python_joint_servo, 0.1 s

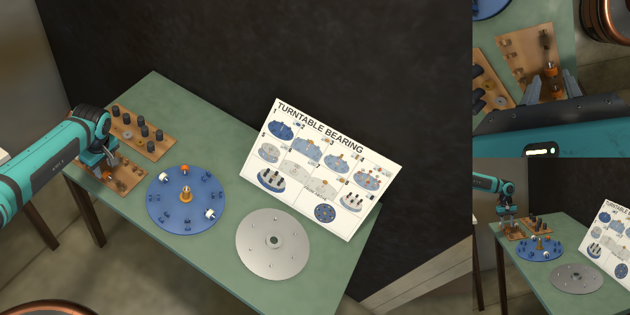R joints -22 -2 112 0 70 -73, 579 206 862, 0 0 -100, -100 -8 0, 43. Camera 246 -393 1847, 53 26 -81, 60 -79 14
arm.servo_j([-0.380, -0.034, 1.960, -0.003, 1.214, -1.272])
arm.gripper.move(0.043)

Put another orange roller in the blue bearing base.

arm.servo_j([-0.379, -0.023, 1.988, -0.004, 1.175, -1.263])
